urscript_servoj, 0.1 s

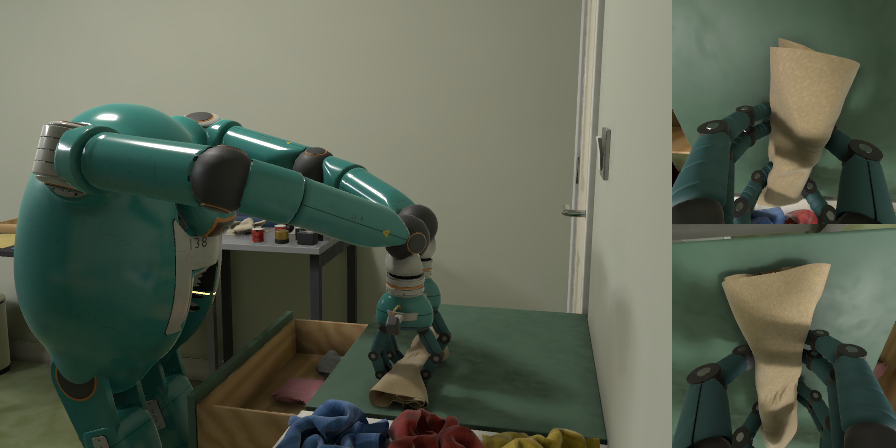R joints 89 39 -94 64 104 -67 -140, 557 -152 843, -3 7 -100, -100 0 3, 30, tips 0 -31 145, 12 19 147, -12 14 147. L joints 92 3 -89 28 -78 73 42, 557 -59 841, 0 -7 -100, 100 0 0, 36, tips 0 32 145, 12 -21 147, -12 -22 146. Torso joints 487. Base. Camera 770 -1284 1299, -27 95 -17, 96 27 -1
servoj([1.5477, 0.6840, -1.6455, 1.1132, 1.8166, -1.1743, -2.4522]) # right
rq_move(194) # right
set_thumb([0.000, -0.031, 0.145]) # right
set_index([0.012, 0.019, 0.147]) # right
set_middle([-0.012, 0.014, 0.147]) # right
servoj([1.6096, 0.0555, -1.5487, 0.4927, -1.3657, 1.2769, 0.7271]) # left
rq_move(182) # left
set_thumb([0.000, 0.032, 0.145]) # left
set_index([0.012, -0.021, 0.147]) # left
set_middle([-0.012, -0.022, 0.146]) # left
set_torso([0.487])
set_base([0.000, 0.000, 0.0000])

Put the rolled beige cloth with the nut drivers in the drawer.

servoj([1.5514, 0.6865, -1.6433, 1.1162, 1.8172, -1.1798, -2.4508]) # right
rq_move(228) # right
set_thumb([0.000, -0.024, 0.144]) # right
set_index([0.012, 0.012, 0.145]) # right
set_middle([-0.012, 0.010, 0.145]) # right
servoj([1.6140, 0.0593, -1.5477, 0.4977, -1.3659, 1.2780, 0.7315]) # left
rq_move(213) # left
set_thumb([0.000, 0.022, 0.143]) # left
set_index([0.012, -0.012, 0.144]) # left
set_middle([-0.012, -0.013, 0.144]) # left
